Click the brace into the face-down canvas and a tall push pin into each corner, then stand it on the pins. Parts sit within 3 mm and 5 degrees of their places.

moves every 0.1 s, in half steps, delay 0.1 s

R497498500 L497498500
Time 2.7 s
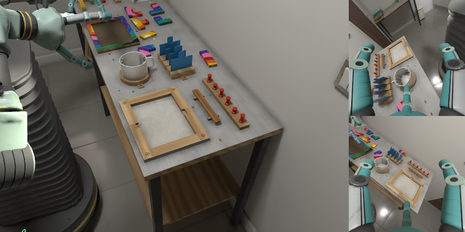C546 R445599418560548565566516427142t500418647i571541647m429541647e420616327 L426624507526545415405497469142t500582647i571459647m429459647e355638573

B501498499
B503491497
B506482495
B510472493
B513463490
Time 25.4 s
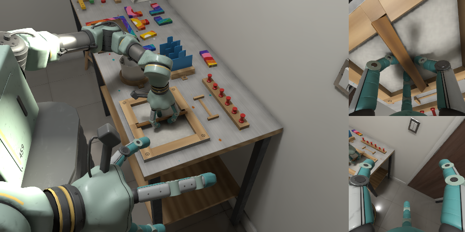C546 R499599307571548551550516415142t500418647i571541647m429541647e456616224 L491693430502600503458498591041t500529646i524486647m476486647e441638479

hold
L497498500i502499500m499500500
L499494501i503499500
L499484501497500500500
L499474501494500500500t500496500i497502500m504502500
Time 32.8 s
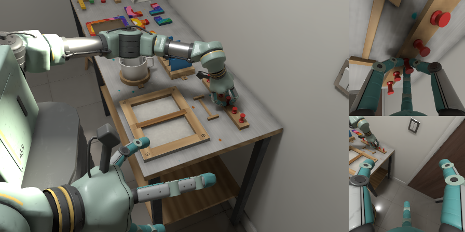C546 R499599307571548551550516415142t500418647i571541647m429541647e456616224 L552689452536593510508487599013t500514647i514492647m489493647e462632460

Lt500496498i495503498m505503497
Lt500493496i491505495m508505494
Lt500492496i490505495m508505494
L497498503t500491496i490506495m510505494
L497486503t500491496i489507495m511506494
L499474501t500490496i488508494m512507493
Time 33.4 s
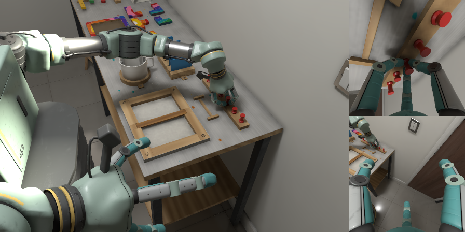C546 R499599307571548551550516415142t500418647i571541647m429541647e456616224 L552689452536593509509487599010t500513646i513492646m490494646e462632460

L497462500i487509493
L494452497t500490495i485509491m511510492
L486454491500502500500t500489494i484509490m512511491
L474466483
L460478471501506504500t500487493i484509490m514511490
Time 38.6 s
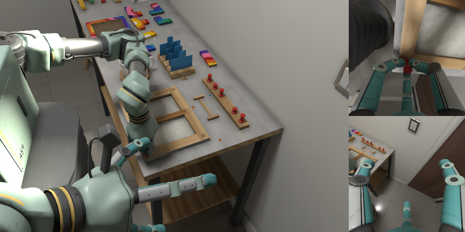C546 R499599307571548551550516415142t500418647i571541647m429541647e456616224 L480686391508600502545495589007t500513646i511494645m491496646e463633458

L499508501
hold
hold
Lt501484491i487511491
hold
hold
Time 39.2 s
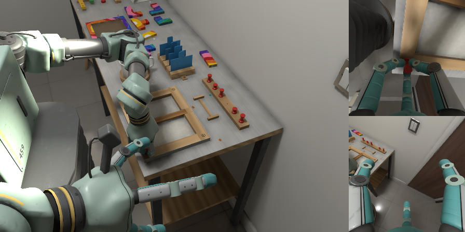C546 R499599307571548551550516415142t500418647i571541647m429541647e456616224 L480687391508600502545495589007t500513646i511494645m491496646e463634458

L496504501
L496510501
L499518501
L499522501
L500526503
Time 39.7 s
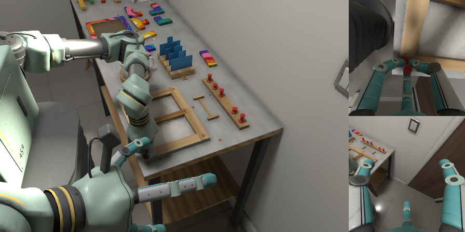C546 R499599307571548551550516415142t500418647i571541647m429541647e456616224 L480688391508600502545495589007t500513646i511494645m491496646e462635458

L500534503
Lt500485492i484508491m518509489
hold
hold
Le497510500
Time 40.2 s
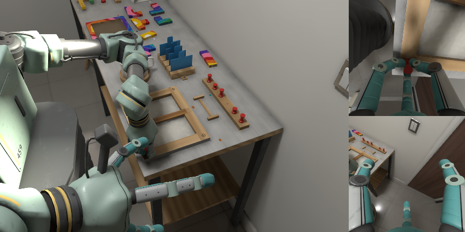C546 R499599307571548551550516415142t500418647i571541647m429541647e456616224 L480689391508600502545494589007t500513646i511495644m491496645e462635458

L498516504
L498502504e504486499
L497490503
L497482503
L496482501
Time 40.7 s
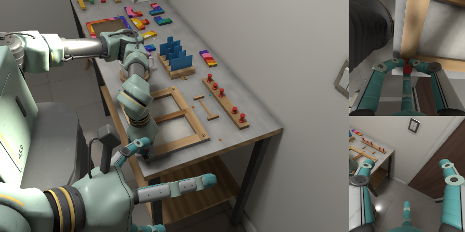C546 R500599307571548551550516415142t500418647i571541647m429541647e456616224 L480689391507600502545495589007t500512646i511494645m492495646e463633458

Li484510489m517511488
L496488501
hold
hold
hold
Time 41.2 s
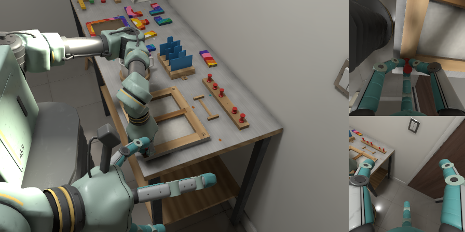C546 R499599307571548551550516415142t500418647i571541647m429541647e456616224 L480687391508600502545495589007t500513646i511494645m492495646e463631459

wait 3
L497504500
L499510501t500489495i487508493m513508492
L499512501t500496499i496503498m504503498
L499508501t500501500i501500500m499500500
Lt500502500i502499500m498499500
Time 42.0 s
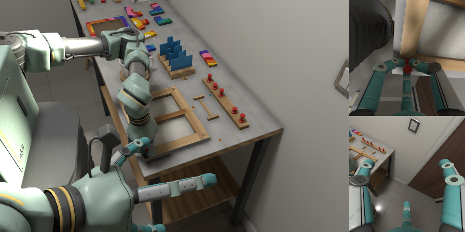C546 R499599307571548551550516415142t500418647i571541647m429541647e456616224 L480688391508600502545495589009t500514647i511494646m491495646e463633459

L497494503t500503499i503498499m498499499
L496472501500498500500t500504499i503498499m497498499
L498448504500496497500t500507500i507496501m491495500
L512430516502494496500i505497501
L528424534502492493500i504498501
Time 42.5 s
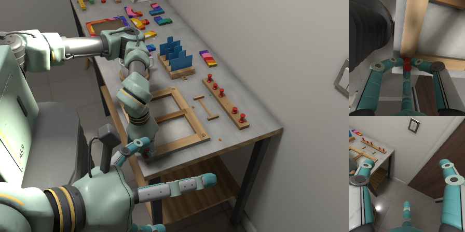C546 R499599307571548551550516415142t500418647i571541647m429541647e456616224 L480684391508600502544494590022t500520646i517490645m485491646e464629459

L554440562500490492500i502499501m497498501
L573464587501488489500t500501500
L591484607499486487500
L598494614501484486500
L600496617501484486500
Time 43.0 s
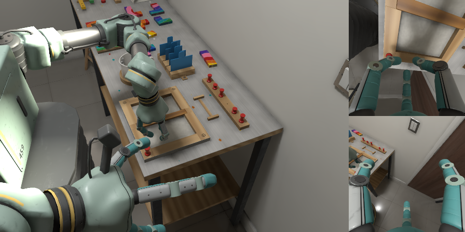C546 R499599307571548551550516415142t500418647i571541647m429541647e456616224 L493676404514599504537491592029t500523646i520489647m481488647e457622469

L600496617502484485500
L600498617502484485500
L600498617502484485500
L600498617502484485500
L600498617502484485500
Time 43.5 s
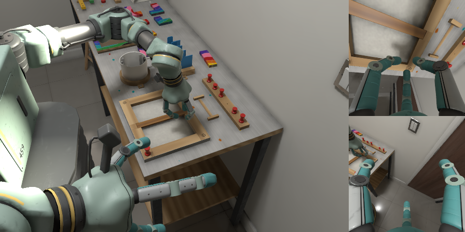C546 R499599307571548551550516415142t500418647i571541647m429541647e456616224 L513676426522597506526488596030t500523646i520489647m481488647e451622475

L600498617502484485500
L599498615502484485500
L594498609502482485500
L586498601502482485500
L575502589502486487500
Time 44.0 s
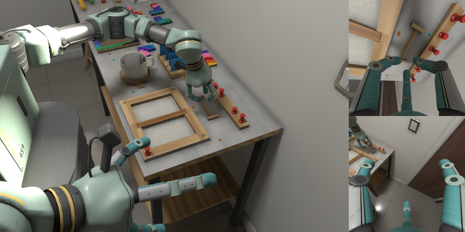C546 R499599307571548551550516415142t500418647i571541647m429541647e456616224 L532676448530595510514485598030t500523646i520489647m481488647e452623474

L567504577
L558512567500496494500
L549516558
L533514540
L519508524
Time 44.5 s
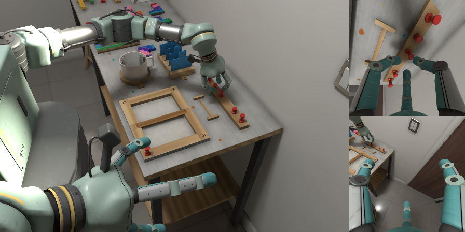C546 R499599307571548551550516415142t500418647i571541647m429541647e456616224 L545678462534593512509485598030t500523646i520489647m481488647e456624470

hold
hold
hold
hold
hold
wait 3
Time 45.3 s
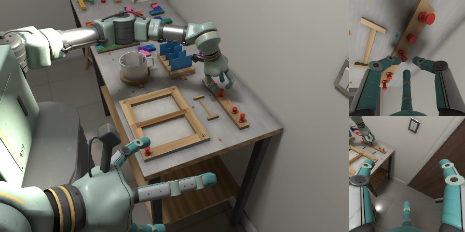C546 R499599307571548551550516415142t500418647i571541647m429541647e456616224 L547679464534593512508484598030t500523646i520489647m481488647e457624469

hold
L497496500
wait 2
L499512499
L499528499
L499540499
L499542499t500496500i496502500m503502500
L499540499t500495500m504503500
L499538499t500495500i495503500m504503500
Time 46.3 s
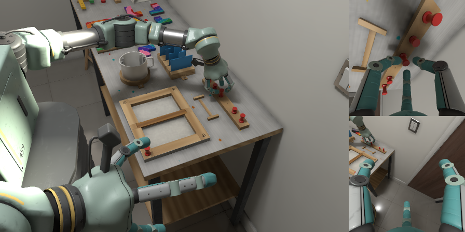C546 R499599307571548551550516415142t500418647i571541647m429541647e456616224 L547685464534593512508484598026t500521647i518490647m482489647e457628468

L497526500501500499500t500495500i495503500m504503500
L497514500t500495500i495503500m504502500
Lt500495500i495503500m505502500
Lt500495500i495503500m505502500
Lt500501500i495503500m505503500
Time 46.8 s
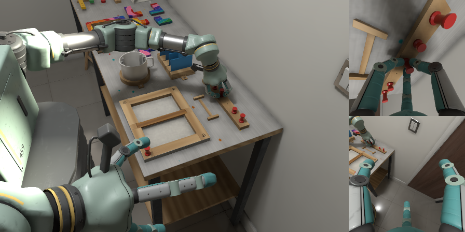C546 R499599307571548551550516415142t500418647i571541647m429541647e456616224 L547689464535593512508484598013t500515647i512493647m488493647e457630467

Lt500501499i494504499m500501499
Li493504499
Li493504499m500500499
L501500504i493504499
L501490504t500493497i490505494m508504496
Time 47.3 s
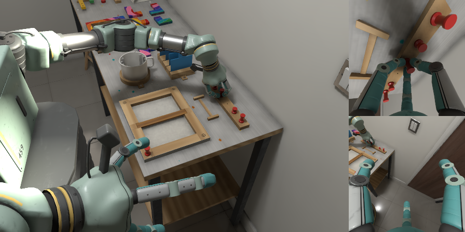C546 R499599307571548551550516415142t500418647i571541647m429541647e456616224 L546689463534593512508484598012t500516647i510495649m487493647e457630467

L501476504t500488494i484509489m515509491
L500462503t500484492i479512484m520512487
L494452503i478513484m518512488
L483454502t500486493m516512489
L469464498500498500500i481510487m515513489
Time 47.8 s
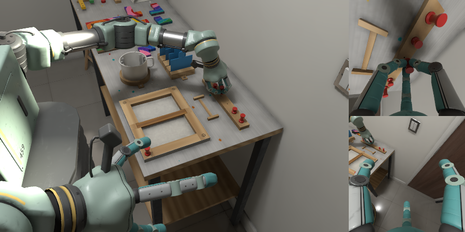C546 R499599307571548551550516415142t500418647i571541647m429541647e456616224 L546683463534593512508484598006t500514646i507496646m491493646e456627469

L451478496497496503500i482510488
L432484494497494506500
L407490490495492507500
L385494486495490510500m515513489
L368494485494488511500
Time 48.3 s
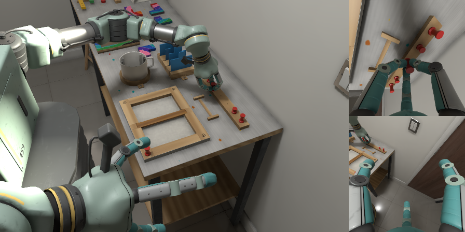C546 R499599307571548551550516415142t500418647i571541647m429541647e456616224 L533680462531594512505486599006t500514646i507496646m491493646e448625478

L358494483494488511500
L354494484492488512500m514514489
L352494483492488512500
L352494483494486514500
L352494483494486514500
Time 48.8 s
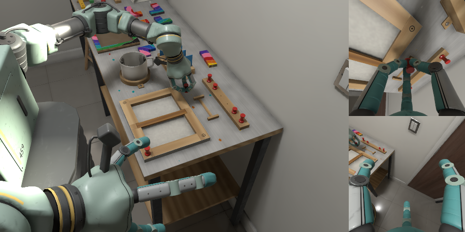C546 R499599307571548551550516415142t500418647i571541647m429541647e456616224 L506680459524597511498490599006t500515646i507497646m490494646e431624489

L352494483494488514500
L352494483494488511500t500485492i484509489m514514489
L352494483494488511500
L355494483494488511500
L365494482494488511500
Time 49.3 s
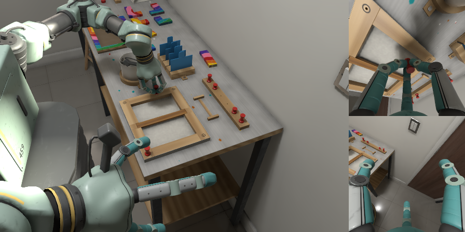C546 R499599307571548551550516415142t500418647i571541647m429541647e456616224 L478679456516598509490493599006t500515646i507497646m490495646e414622496

L378496484495488512500
L396500486495490510500t500487493i487507491m511513491
L413504490t500489495i490505494m509512493
L427512491t500488494
L439516493i491506495m510511493
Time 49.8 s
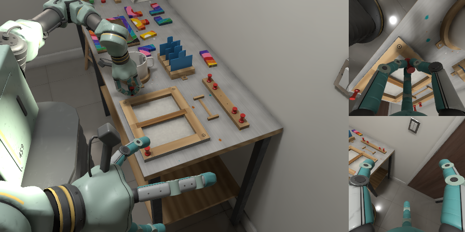C546 R499599307571548551550516415142t500418647i571541647m429541647e456616224 L458680453510599507484495599007t500515647i506496646m489495646e402620498

L459514494499500501500i492506495
L476508497
hold
hold
hold
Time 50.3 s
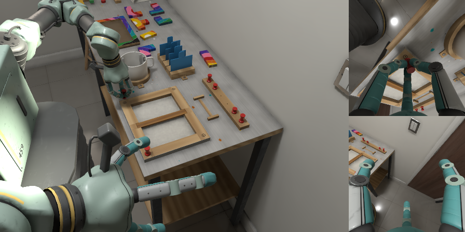C546 R499599308571548551550516415142t500418647i571541647m429541647e456616224 L453682452510599506484495599007t500515646i506496646m489495646e398619499

hold
Lt499487493i493506495m511511492
hold
hold
Lt499487493i494506495
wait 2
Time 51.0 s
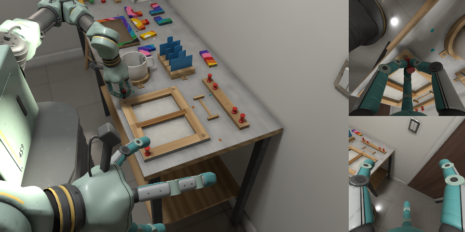C546 R499599308571548551550516415142t500418647i571541647m429541647e456616224 L453682452510599506485495599007t500515646i506496646m489495646e398619499

Lt499486493i495506496
hold
hold
L496500496507500496500
L496504493512500492500
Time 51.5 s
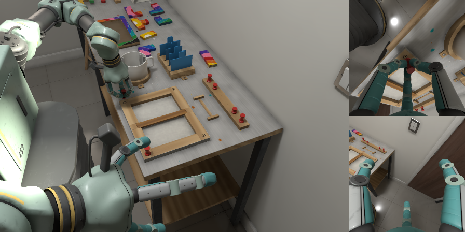C546 R499599307571548551550516415142t500418647i571541647m429541647e456616224 L453682452510599506484495599007t500515646i506496646m489495646e398619499

L497504494513500491500
L499504496t499486493i496506497m512511492
hold
hold
hold
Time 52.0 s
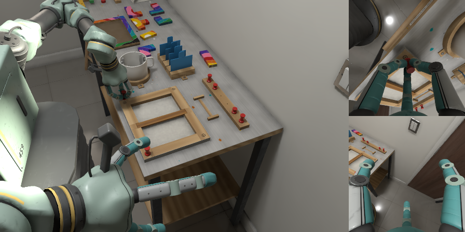C546 R499599307571548551550516415142t500418647i571541647m429541647e456616224 L453683452514598512484490598007t500515646i507496646m489495646e400621499

hold
L500496497499492501500
L502496496497486503500e519496497
L502496496497486503500
L500496497
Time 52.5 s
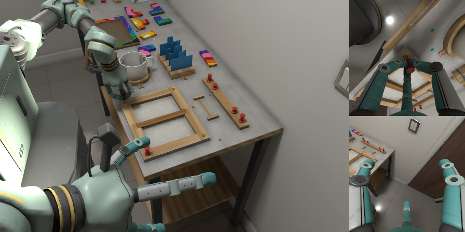C546 R499599307571548551550516415142t500418647i571541647m429541647e456616224 L453683451512599512479491597007t500515646i507496646m489495646e402620498

hold
hold
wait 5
L499502501
L499506501501500499500
L499510501
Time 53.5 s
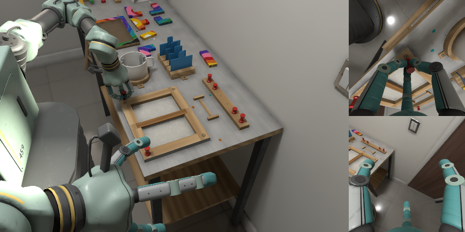C546 R499599307571548551550516415142t500418647i571541647m429541647e456616224 L453683451512599512478491597007t500515646i507496646m489495646e402620498

L497512500
L499510499
L499510499
L499510499
L497510500
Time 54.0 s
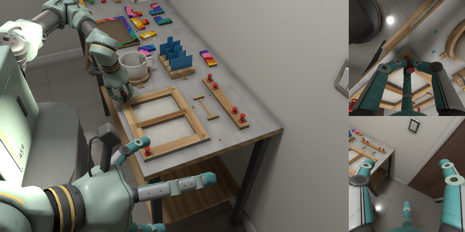C546 R499599307571548551550516415142t500418647i571541647m429541647e456616224 L453685451512599512478491597007t500515646i507497646m489495646e402621498

hold
hold
hold
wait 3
L500502500t499493497i498503499m506506496
L500504500t500501500i499500500m501500500
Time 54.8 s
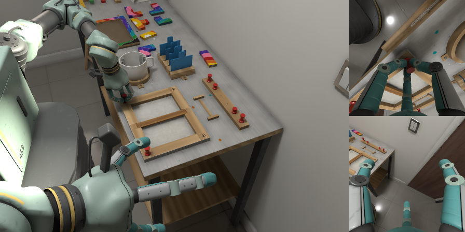C546 R499599307571548551550516415142t500418647i571541647m429541647e456616224 L453686451512599512478491597007t500515646i507496646m489495646e402622498

Lt500501500i501499500m499499500
L497502500499500501500t500502500i502499500m497499500
L499502501496500504500t500503499i504498499m496499499
L498502504490500509500t500504500i508496500m495498500
L500504506488500514500i508495500m496497500
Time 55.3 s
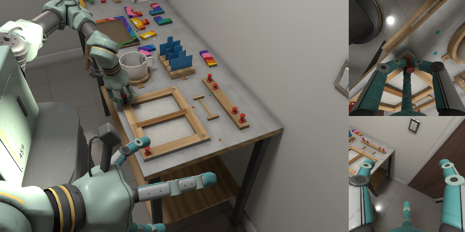C546 R499599307571548551550516415142t500418647i571541647m429541647e456616224 L453687451511599511478491597014t500519646i510495646m486493646e402622498

L498504507485500516500t500500501
Lt500499500
hold
hold
Lt500496500i497502500m503501500
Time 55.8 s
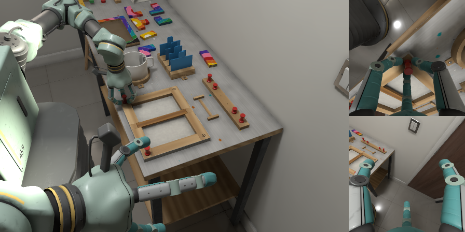C546 R499599308571548551550516415142t500418647i571541647m429541647e456616224 L453688452503600504478497598023t500520647i517490646m483490646e401621498

Lt500495500i496502500m504502500
Lt500495500i496502500
Lt500495500i496502500m504502500
Lt500495500i496502500m504502500
Lt500500499i496502500m499500500
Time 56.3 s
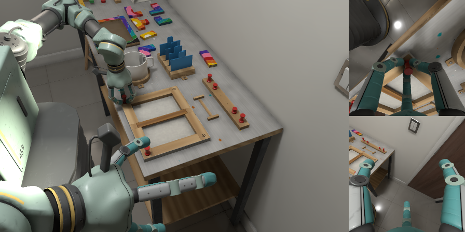C546 R499599307571548551550516415142t500418647i571541647m429541647e456616224 L453688452503600504478497598013t500514647i512493647m487492647e401621498

Lt500501500i496502500m499500500
Li496503500
Li496503500
Lt500498499i499501499m501501499
Lt500494497i494503496m507504497
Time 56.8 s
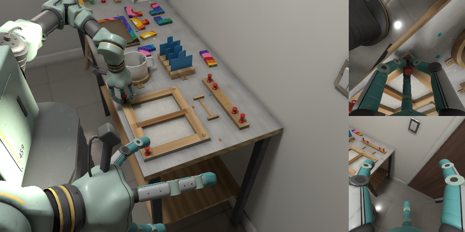C546 R499599307571548551550516415142t500418647i571541647m429541647e456616224 L453688452503600504478497598011t500515647i508496647m486492647e401621498

L500498500t500490495i489506492m512507493
Lt500489495i487507492m514508493
hold
hold
hold
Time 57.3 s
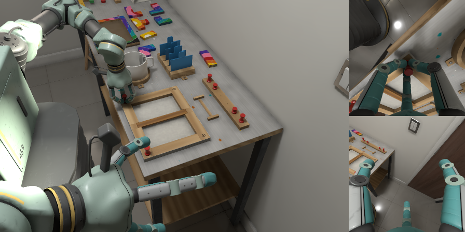C546 R499599307571548551550516415142t500418647i571541647m429541647e456616224 L453688452503600504478497598007t500512646i507496646m488493646e401621498

Li488507492
hold
L500498500
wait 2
L499500499
L499504499
L499510499
L500518500
L500526500t500489494i487508491m515508491
